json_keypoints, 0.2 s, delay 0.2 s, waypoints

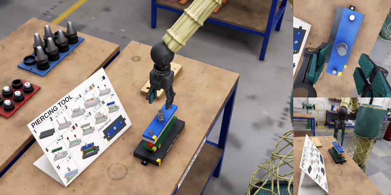R 721 76 247, 0 0 -100, -93 37 0, 60. Base. Camera 651 1275 1387, 8 -73 -68, -99 -10 0
{"arm": {"points": [721.1, 76.6, 367.3, 758.0, 61.5, 247.4, 684.0, 91.0, 247.3]}, "base": [0.0, 0.0, 0.000]}

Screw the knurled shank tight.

{"arm": {"points": [721.6, 76.7, 384.8, 758.1, 61.9, 264.6, 684.0, 91.3, 264.9]}, "base": [0.7, 0.1, 0.000]}
